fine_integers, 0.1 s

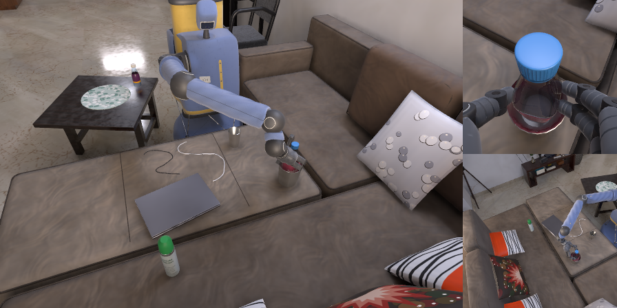R 923 131 140, -33 59 -74, 87 49 -1, 62, tips 0 -47 177, 15 39 178, -15 36 178. Camera 1680 -454 1018, -68 26 -68, 35 94 1
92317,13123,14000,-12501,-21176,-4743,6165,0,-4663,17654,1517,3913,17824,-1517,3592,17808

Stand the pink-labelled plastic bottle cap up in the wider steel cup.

92327,13115,13681,-12500,-21176,-4743,4675,0,-3642,17544,1517,3076,17700,-1517,2864,17683
